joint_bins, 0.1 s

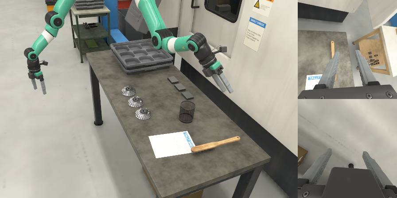R joints 15 34 20 0 -53 -15, 351 -295 721, 0 0 -100, 0 -100 0, 80. L joints 68 41 75 157 82 80, 130 768 1042, -16 63 -76, 52 71 47, 40. Torso joints 369. Base. Camera 1083 992 1627, -68 -44 -58, -57 82 4

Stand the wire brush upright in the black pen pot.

128 130 120 128 134 128 255 128 127 126 128 126 129 127 120 128 128 128
